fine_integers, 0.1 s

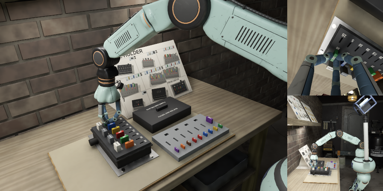R 563 330 86, 0 11 -99, -100 -6 -1, 5, tips 0 -14 146, 7 7 145, -5 7 145. Base. Camera -175 546 555, 80 -41 -44, -48 -87 -6
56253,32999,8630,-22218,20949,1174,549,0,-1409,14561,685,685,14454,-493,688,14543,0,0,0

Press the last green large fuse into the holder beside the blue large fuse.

56254,32988,8641,-22223,20950,1179,845,0,-1604,14513,812,735,14407,-637,738,14493,-2,-8,0
